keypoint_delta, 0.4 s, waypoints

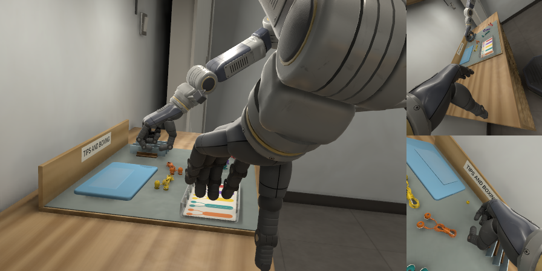R -111 271 1026, -4 100 -2, -97 -4 -26, 7, tips 17 31 106, 18 63 108, 7 43 74, -10 40 66, -21 39 59. L 53 168 383, -6 98 19, 30 20 -93, 96, tips 15 12 123, 21 -106 124, 4 -106 125, -13 -107 122, -28 -104 102. Base. Camera 313, 2 21 98, 100 -8 0

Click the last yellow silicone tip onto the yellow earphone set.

R439518463492499503505499494t500500500i500499500m500499500r500500500l500500500 L500500501 B500500500
